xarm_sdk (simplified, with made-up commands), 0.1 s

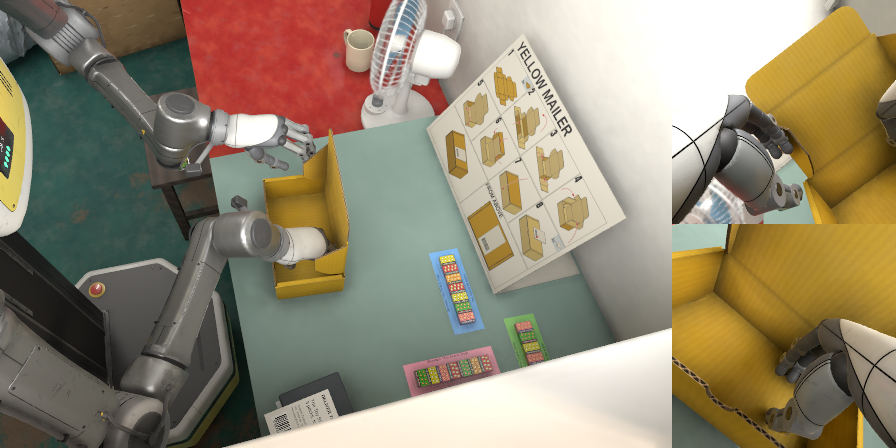R 493 -76 799, -2 1 -100, 100 6 -2, 40, tips 14 23 134, 25 79 136, 6 79 136, -11 79 131. L 507 81 916, 55 -12 -83, -81 18 -56, 38, tips 14 -23 134, 24 -75 135, 7 -79 135, -11 -79 131. Base. Camera 411 -518 1823, 14 44 -89, 97 -23 4
right.set_servo_cartesian([492.7, -76.2, 799.5, -179.0, -0.5, 93.4])
right.set_gripper_position(327)
right.move_thumb(14.0, 22.8, 134.0)
right.move_index(24.7, 78.8, 135.9)
right.move_middle(6.3, 79.1, 135.6)
right.move_ring(-11.1, 79.1, 131.5)
left.set_servo_cartesian([507.0, 80.7, 916.4, -145.8, 0.4, -102.5])
left.set_gripper_position(311)
left.move_thumb(14.0, -22.8, 133.9)
left.move_index(24.0, -75.0, 134.8)
left.move_middle(6.7, -79.0, 135.2)
left.move_ring(-11.4, -79.5, 131.0)
base.move(0.0, 0.0, 0.0)

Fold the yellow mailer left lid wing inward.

right.set_servo_cartesian([491.8, -77.1, 788.7, -177.3, -0.3, 93.3])
right.set_gripper_position(391)
right.move_thumb(14.2, 22.7, 134.0)
right.move_index(25.8, 87.6, 137.1)
right.move_middle(6.7, 86.3, 137.3)
right.move_ring(-11.1, 78.9, 131.4)
left.set_servo_cartesian([523.0, 60.4, 918.5, -143.7, 0.1, -102.4])
left.move_thumb(14.0, -22.4, 134.0)
left.move_index(24.6, -75.9, 134.9)
left.move_middle(6.7, -79.7, 135.3)
left.move_ring(-11.4, -80.0, 131.0)
base.move(0.1, -0.1, 0.0)
